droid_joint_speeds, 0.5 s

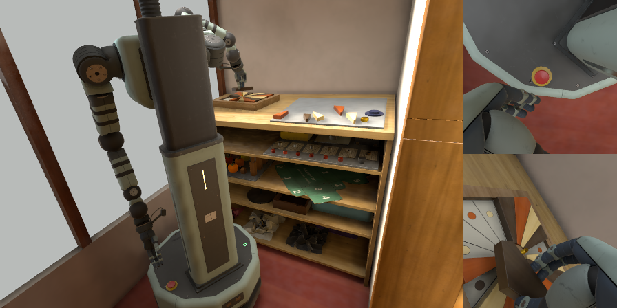R joints 121 -2 -72 131 -47 22 15, 330 -505 913, -1 -1 -100, 61 -79 0, 28, tips 12 19 104, 20 60 105, 6 58 105, -8 36 47. L joints 25 3 6 56 4 1 -5, -78 202 418, -92 0 -39, -39 -1 92, 81, tips 13 10 103, 18 -89 104, 3 -90 105, -11 -90 102. Torso joints 691. Base. Camera -874 279 1144, 80 -45 -40, -53 -84 -10

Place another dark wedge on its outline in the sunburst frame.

[-0.16, -0.12, 0.28, -0.41, -0.07, 0.04, -0.10, 0.84, 0.000, 0.000, 0.000, 0.000, 0.000, 0.000, 0.000, 0.000, 0.000, 0.000, 0.000, 0.000, 0.00, 0.00, 0.00, 0.00, 0.00, 0.00, 0.00, 0.00, 0.000, 0.000, 0.000, 0.000, 0.000, 0.000, 0.000, 0.000, 0.000, 0.000, 0.000, 0.000, 0.000, 0.000, 0.000, 0.000]
